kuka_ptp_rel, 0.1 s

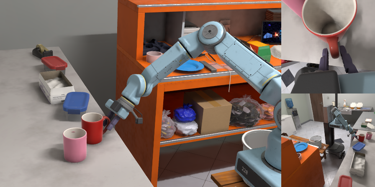R joints 79 65 44 90 1 23 -87, 532 -426 897, 66 16 -73, 23 -97 0, 28. Torso joints 575. Base. Camera 932 828 1601, -35 -85 -39, -93 36 5

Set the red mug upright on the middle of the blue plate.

PTP_REL {A1 -0.10, A2 0.24, A3 -0.08, A4 -0.51, A5 -0.15, A6 0.32, A7 -0.11}
GRIP(23.1)
